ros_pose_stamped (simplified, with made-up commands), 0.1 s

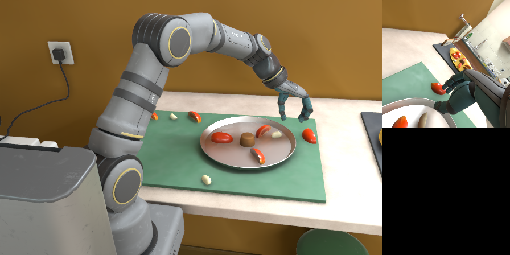R 491 -328 958, -1 0 -100, 9 -100 0, 30, tips 13 18 105, 17 61 106, 3 61 106. Base. Camera -423 -284 1461, 83 22 -51, 22 -97 -5
pose: {position: {x: 0.4908, y: -0.3278, z: 0.9577}, orientation: {x: -0.999, y: -0.045, z: 0.004, w: 0.000}}
gripper: {position: 0.0304}
thumb: {thumb_x: 0.0125, thumb_y: 0.0177, thumb_z: 0.1049}
index: {index_x: 0.0174, index_y: 0.0605, index_z: 0.1056}
middle: {middle_x: 0.0033, middle_y: 0.0609, middle_z: 0.1057}
base: {forward: 0.0000, left: 0.0000, turn_left: 0.000}

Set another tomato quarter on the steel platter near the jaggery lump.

pose: {position: {x: 0.4905, y: -0.3613, z: 0.9544}, orientation: {x: -0.985, y: -0.171, z: -0.002, w: 0.000}}
gripper: {position: 0.0308}
thumb: {thumb_x: 0.0126, thumb_y: 0.0178, thumb_z: 0.1049}
index: {index_x: 0.0174, index_y: 0.0607, index_z: 0.1057}
middle: {middle_x: 0.0033, middle_y: 0.0610, middle_z: 0.1057}
base: {forward: -0.0001, left: 0.0000, turn_left: 0.000}
